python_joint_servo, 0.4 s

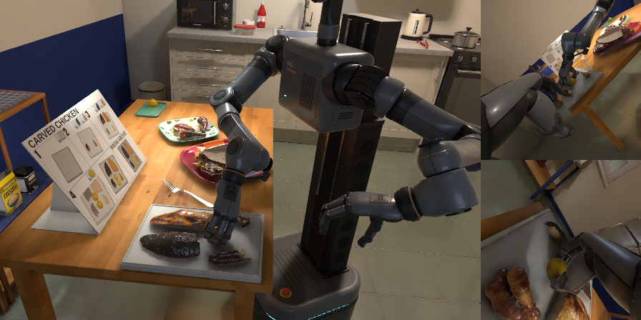R joints 61 -1 -77 77 24 -60 25, 504 269 790, 32 -14 -94, 40 92 0, 42, tips 16 17 124, 26 76 125, 6 75 125, -15 70 121. L joints -49 54 57 114 124 -78 -62, 307 502 921, 21 -22 -95, -67 67 -30, 68, tips 17 -4 124, 27 -89 125, 6 -89 124, -16 -89 121. Torso joints 580. Base. Camera 778 954 1411, -38 -79 -48, -91 40 5
right.servo_j([1.065, -0.018, -1.337, 1.338, 0.421, -1.043, 0.432])
right.gripper.move(0.042)
right.move_thumb(0.016, 0.017, 0.124)
right.move_index(0.026, 0.076, 0.125)
right.move_middle(0.006, 0.075, 0.125)
right.move_ring(-0.015, 0.070, 0.121)
left.servo_j([-0.850, 0.950, 1.000, 1.995, 2.159, -1.361, -1.080])
left.gripper.move(0.068)
left.move_thumb(0.017, -0.004, 0.124)
left.move_index(0.027, -0.089, 0.125)
left.move_middle(0.006, -0.089, 0.124)
left.move_ring(-0.016, -0.089, 0.121)
torso.move(0.580)
base.move(0.000, 0.000, 0.000)

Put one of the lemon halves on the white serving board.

right.servo_j([1.064, -0.015, -1.338, 1.340, 0.420, -1.042, 0.431])
right.gripper.move(0.048)
right.move_thumb(0.016, 0.014, 0.124)
right.move_index(0.026, 0.080, 0.125)
right.move_middle(0.006, 0.078, 0.125)
right.move_ring(-0.015, 0.075, 0.121)
left.move_thumb(0.017, -0.004, 0.123)
left.move_ring(-0.016, -0.090, 0.121)
